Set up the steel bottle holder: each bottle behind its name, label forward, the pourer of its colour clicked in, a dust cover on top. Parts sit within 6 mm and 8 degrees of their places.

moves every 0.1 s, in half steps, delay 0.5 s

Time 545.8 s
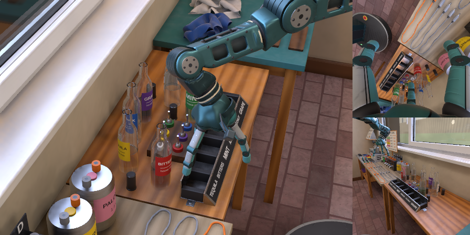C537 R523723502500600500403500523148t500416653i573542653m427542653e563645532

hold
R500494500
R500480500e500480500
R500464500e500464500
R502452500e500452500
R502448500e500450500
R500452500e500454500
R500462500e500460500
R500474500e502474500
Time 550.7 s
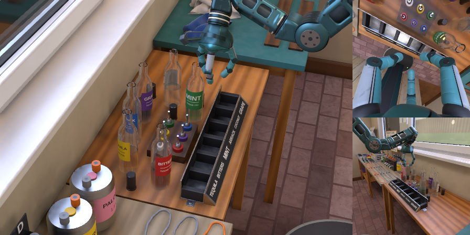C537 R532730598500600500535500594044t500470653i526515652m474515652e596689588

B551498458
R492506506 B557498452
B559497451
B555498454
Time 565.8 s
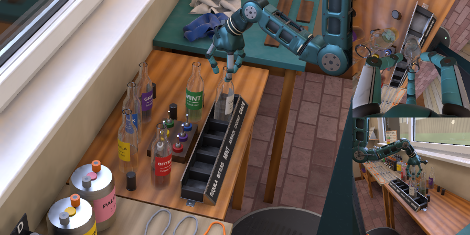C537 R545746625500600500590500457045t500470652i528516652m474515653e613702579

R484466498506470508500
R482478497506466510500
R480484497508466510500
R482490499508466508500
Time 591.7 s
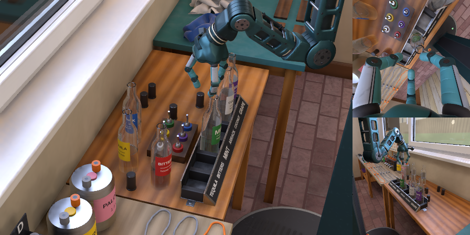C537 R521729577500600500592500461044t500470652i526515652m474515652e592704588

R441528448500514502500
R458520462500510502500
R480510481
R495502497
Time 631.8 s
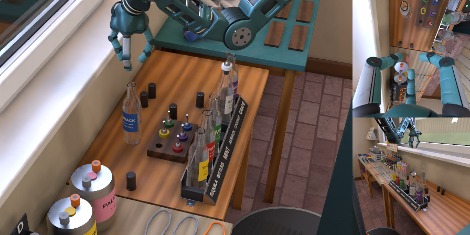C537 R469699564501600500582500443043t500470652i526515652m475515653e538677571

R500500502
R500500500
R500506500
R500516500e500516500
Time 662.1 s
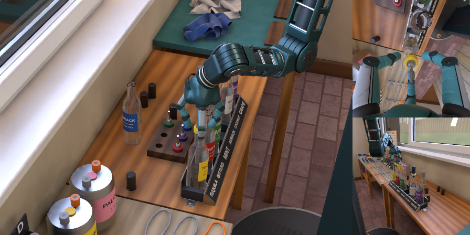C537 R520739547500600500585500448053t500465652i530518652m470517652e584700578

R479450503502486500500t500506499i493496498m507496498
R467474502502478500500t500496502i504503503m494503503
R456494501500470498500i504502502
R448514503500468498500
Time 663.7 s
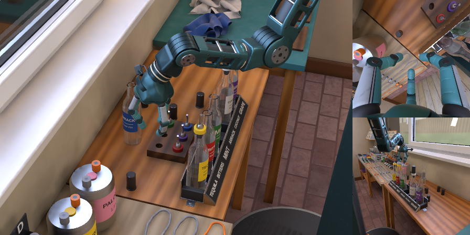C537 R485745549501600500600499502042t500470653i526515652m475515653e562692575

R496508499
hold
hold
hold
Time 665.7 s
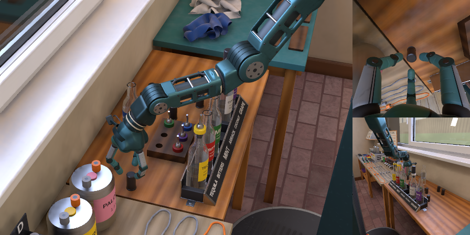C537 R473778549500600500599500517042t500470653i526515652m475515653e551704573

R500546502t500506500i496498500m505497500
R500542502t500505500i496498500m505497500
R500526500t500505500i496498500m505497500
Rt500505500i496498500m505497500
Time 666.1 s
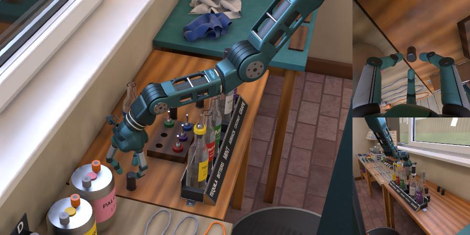C537 R473780549500600500599500517041t500471653i525515652m475514653e550704573

Rt500505500i496498500m505497500
Rt500505498i494497498m507496497
Rt500515492i481489489m520488488
Rt500525485i469482478m531482476
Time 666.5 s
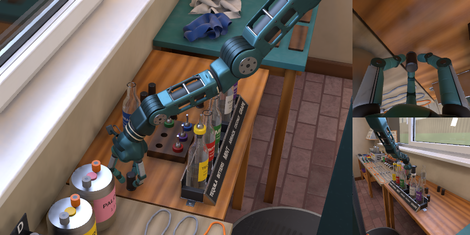C537 R473789550500600500599500517028t500478653i520512652m482511653e545699572

Rt500527483i466480474m533481473
Ri467481475
Rm532482475
Rt500526485m531482476
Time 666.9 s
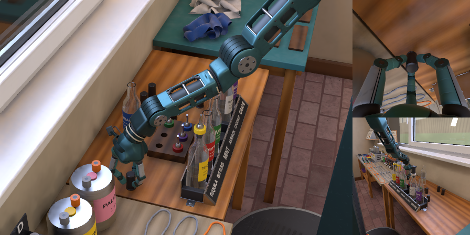C537 R473789549500600500599500517023t500481652i519511653m484509653e545700572

R500496500
R500476500
R500450500
R506422500
R515404498500502500500
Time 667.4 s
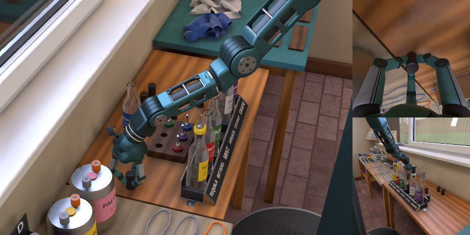C537 R473789549500600500599500517020t500482651i518510652m486508651e545700572

R526398494500504500500
R533400492500504498500
R539404491500504498500
R543406492
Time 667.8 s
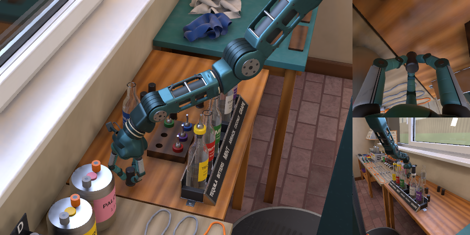C537 R473778549500600500599500517020t500482651i518510652m486508651e551705574

R547406493
R551406494
R555410495
R559414496
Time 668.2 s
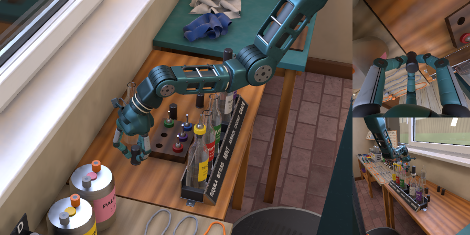C537 R479759548499600500599501515020t500482651i518510652m486508651e559709574

R565418496
R571424497
R578440501501496496500
R584458503501494496500
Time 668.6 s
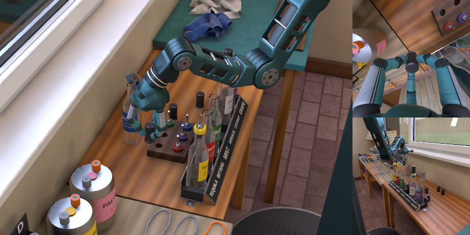C537 R492736547499600499599501514020t500482651i518510652m486508651e562711573

R575480505500494498500
R557496502500494498500i467480475m532483477
R531502502m532483477
Rm532483477
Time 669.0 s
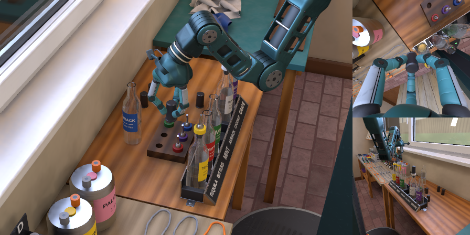C537 R507719546499600499599501515020t500482651i518510652m486508651e564711571

R500500500i467480474m532483476
Ri467480474m532483476
Ri467480474m532483476
R500500500i467480475m532483477
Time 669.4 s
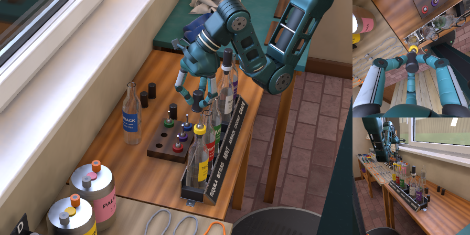C537 R520717547499600499598501519020t500482651i518510652m486508652e570713571

Ri467480475m532484477
Ri467480475m532484477
Ri467480475m532484477
Ri467480475m532484477
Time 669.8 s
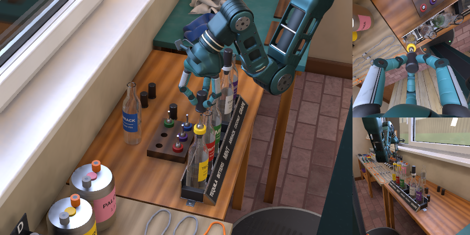C537 R520717547500600500598500519020t500482651i518510652m486508652e569713571

R500502500i467480475m532484477
R501510496i467480475m532484477
R501520494t501526485i467480475m532484477
R501532496t501526485i467480475m532484477
R500538500t501526485i467480475m532484477
R501540502t501526485i467480475m532484477
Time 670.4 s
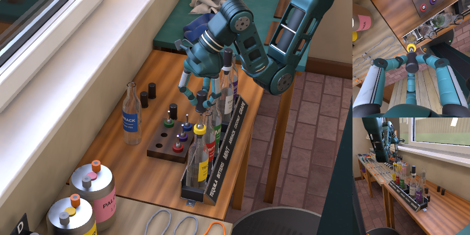C537 R520717547500600500598500519020t500482651i518510652m486508652e569713571

R501538502t501526485i467480475m532484477
R500532500t501526485i467480475m532484477
R500526500t501526485i467480475m532484477
R500514500t501526485i467480474m532484477
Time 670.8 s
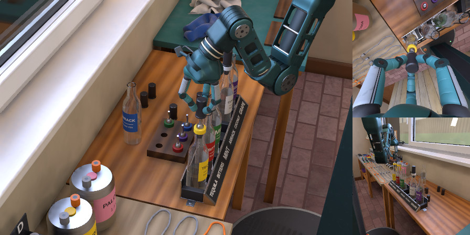C537 R520725546500600500598500519020t500482651i518510652m486508652e574715574

Rt501526485i467480474m532484477
Rt501526485i467480475m532484477
Rt501526485i467480475m532484477
Rt501520490i474484483m525488484
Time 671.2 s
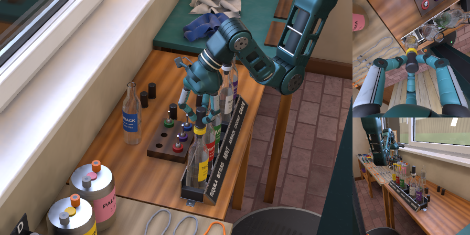C537 R520731547500600500598500519020t500482651i518510652m486508652e578717577

Rt500507497i490494496m509495496
R500500500t500499500i500500501m499500500
Rt500499500i501501500
R498500500t500499499i501501499m499501499
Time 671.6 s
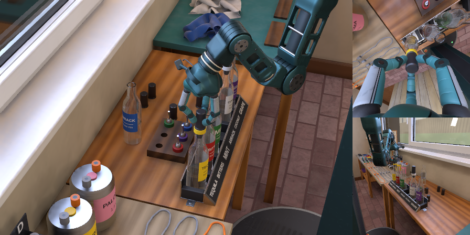C537 R520731547500600500598500519020t500482651i518510652m486508652e579717577

Rt500498499i501501499m499501499
Rt500495500i504503500m494503500
Rt500490500i508505500m490505500
Rt500493501i506503501m492505501
Ri502501501
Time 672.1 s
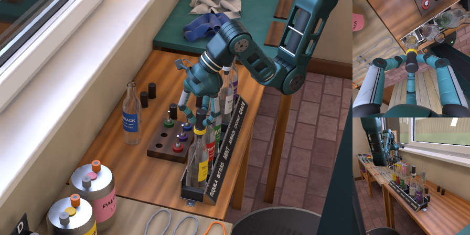C537 R520731547500600500598500519025t500479652i520511652m483510652e579717577

hold
R500496500t500497500i502501500m497502500
R500476500t500495500i504502500m496503500
R500454500
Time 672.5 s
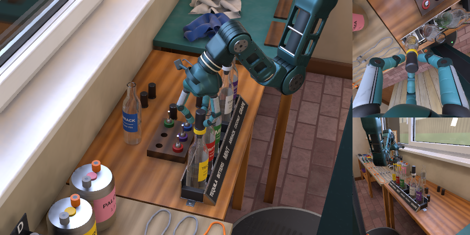C537 R520731546500600500598500519041t500471652i526515652m476514652e579717577

R496446501500504500500
R489448503500510500500
R475466508500518500500
R464488511500526498500
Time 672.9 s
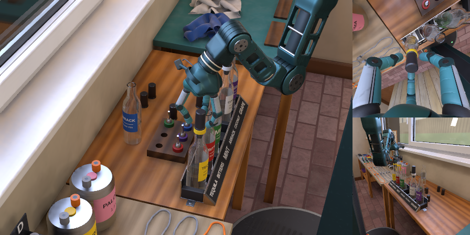C537 R520729546500600500598500519047t500468652i528516653m472516652e577717576

R459510516500532498500
R457528522502532500500
R461546531502530500500
R467558539500524502500
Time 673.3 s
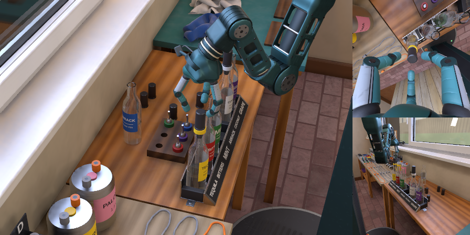C537 R518719547499600499599501514052t500466652i530517653m470517653e569713571

R477570550500516502500
R488580557500510500500
R497584559500508502500
R503586561500508502500
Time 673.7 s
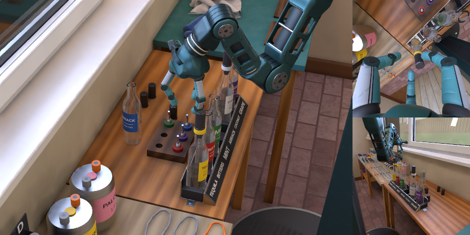C537 R508724552501600500599499488052t500465652i530517653m470517653e567712573

R507586560501512502500
R508584558501518502500
R510584558500520500500
R510582556500518500500
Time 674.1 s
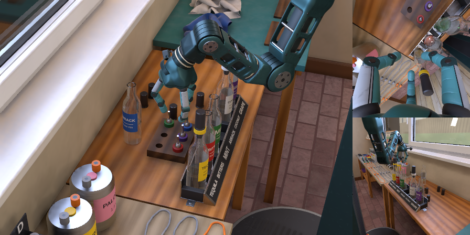C537 R505741564501600499598499478052t500465652i530517653m470517653e575717581

R509566546501514502500
R506546533501512502500
R504526516
R501508504
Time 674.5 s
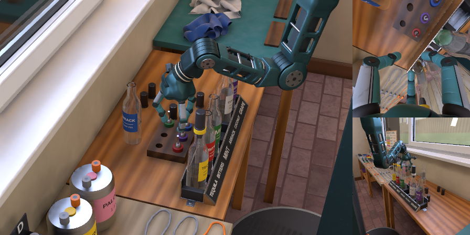C537 R506760577501600499594499466052t500465652i530517653m470517653e585719587

hold
hold
hold
hold
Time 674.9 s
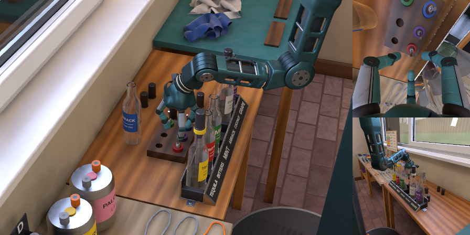C537 R508771584500600500591500459052t500465652i530517653m470517653e589720588

hold
R498516501t500505500i495497500m504497500
R498536501
R498552501t500505500i495497500m504497500
R500562500t500505500i495497500m504497500
R500554500t500505500i495497500m504497500
R500540500t500505500i495497500m504497500
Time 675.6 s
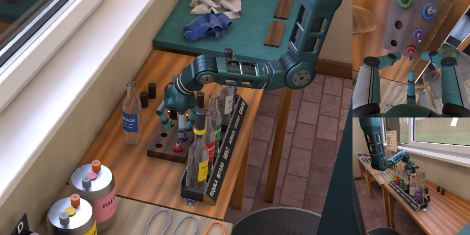C537 R508771585500600500591500459052t500466652i530517653m470517653e589720588

R500520500t500505500i495497499m504497500
R500506500t500505500i495497499m504497500
Rt500505500i495497500m505497500
Rt500505498i493496497m507496497
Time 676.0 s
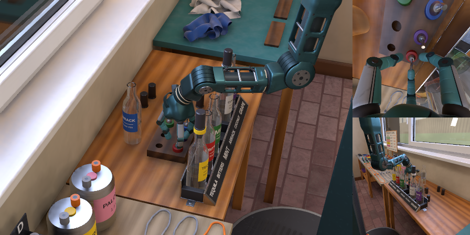C537 R508783585500600500591500459039t500472652i524514653m475514653e588720588

Rt500515492i480488488m520488488
Rt500525486i469482477m531482478
Rt500527484i466481474m534481475
Ri467481475
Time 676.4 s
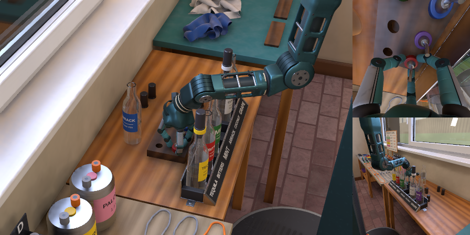C537 R507787585500600500591500459028t500478653i519511653m480512653e588720588

hold
hold
R500474500t500525486
R500444500
R500418500
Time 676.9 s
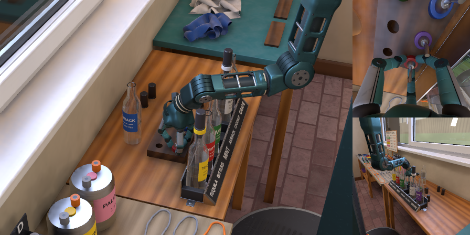C537 R507787585500600500591500459025t500480651i517510652m481511652e588720588

R502400499500498498500
R506392493500492498500
R511394488500488500500
R517396482500486500500
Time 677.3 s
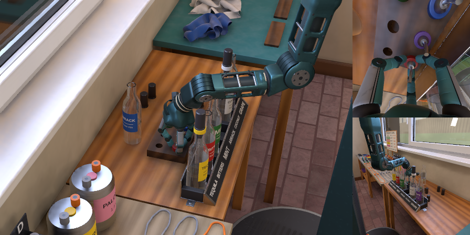C537 R507781585499600500591500459025t500480651i517510652m481511652e589720588

R525396475500484498500
R533402469499480498500
R538410462499476498500
R544428456500474498500
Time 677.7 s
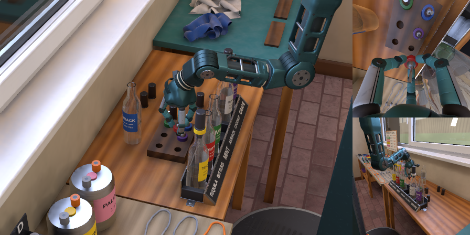C537 R508761584499600500592501462025t500480651i517510652m481511652e588720588

R547450452500474498500
R544476456500476498500
R538496462500480498500
R524502479499488498500
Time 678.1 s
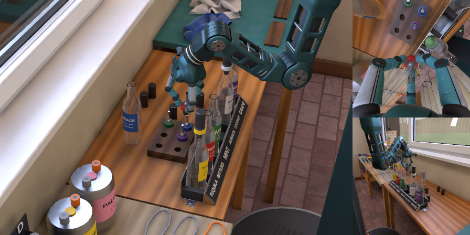C537 R515739578499600500597501475025t500480651i517510652m481511652e585719586

hold
R500500500
hold
hold
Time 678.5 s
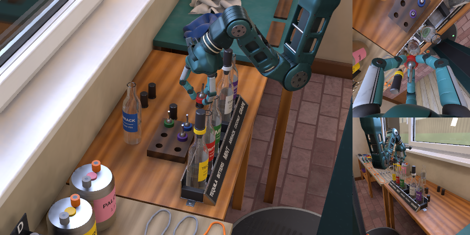C537 R524730568499600500600501493025t500480651i517510652m481511652e587719585

hold
hold
R500512502
R497524505
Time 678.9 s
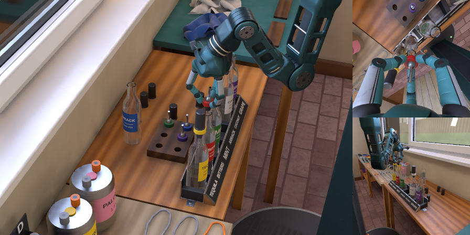C537 R526731567500600500600500496025t500480651i517510652m481511652e587719585

R499528504
R500524500
R500524500
R500522500
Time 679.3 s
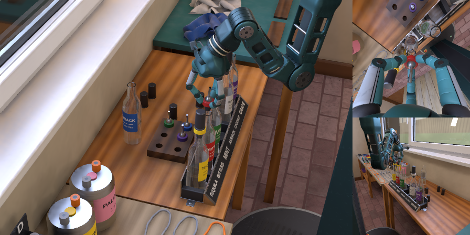C537 R526732567500600500600500496025t500480651i517510652m481511652e588719585

R500512500
Ri467482476
hold
hold
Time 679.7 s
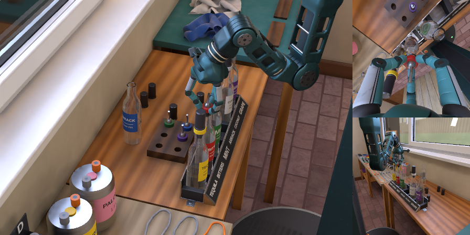C537 R526738567500600500600500496025t500480651i517510652m481511652e592720587

R500508500
R500516500
R500522500
R500526500
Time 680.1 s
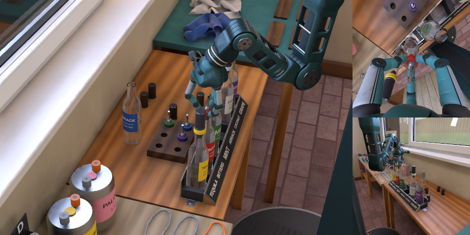C537 R526739567500600500600500496025t500480651i517510652m481511652e593720588

R500526500
R500524500
R500512500
R500498500
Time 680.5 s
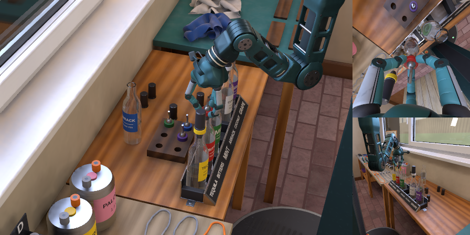C537 R526739567499600499600501496025t500480651i517510651m481511651e594720588

R500488500
R500482500
R500482500
hold
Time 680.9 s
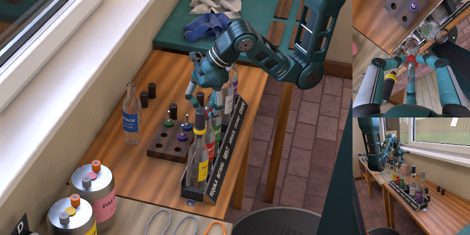C537 R526739567499600499600501496025t500480651i517510651m481511651e594720588

hold
hold
hold
R502502499
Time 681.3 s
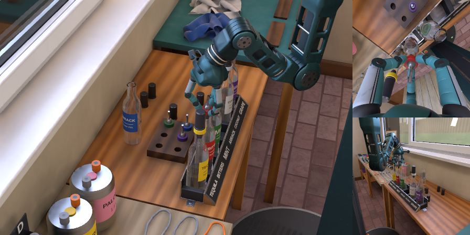C537 R526737567500600500600500496025t500480651i517510652m481511652e592720587

R505506497
R504510499
R502512500
R500508500
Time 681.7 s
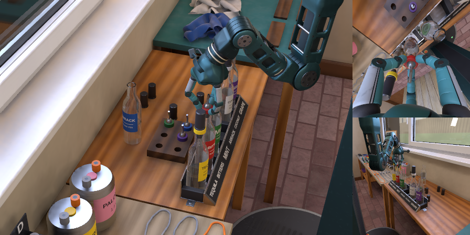C537 R526737567500600500600500496025t500480651i517510652m481511652e592720587

hold
hold
R500502500t500513494i482490490m518490491
R500500500t500499500i499500500m501500500
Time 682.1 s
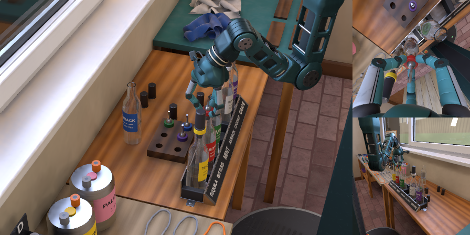C537 R526739567500600499600500496025t500480651i517510652m481511652e593720588

Ri501500500m499500500
Rt500499500i501501500m499501500
Rt500499500i501501500m499501500
Rt500498500i501501500m499501500
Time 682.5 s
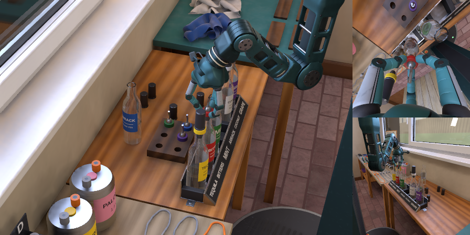C537 R526739567500600500600500496026t500479651i518510652m480511652e593720588

Rt500490500i509505500m493504500
Rt500488501i511506500m491505500
Rt500491501i509505500m493504500
hold
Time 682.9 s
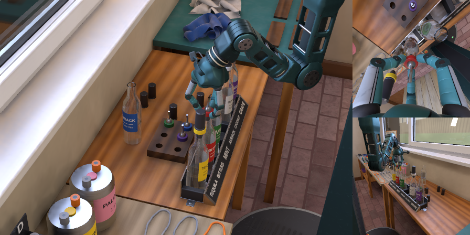C537 R526739567500600500600500496030t500477652i520511652m478512652e593720588

R500496500t500503500i497498500m503498500
R500474500t500504499i495497499m505497499
R500450500t500513496i484491495m515491495
R500434502t500502500i499499500m501499500
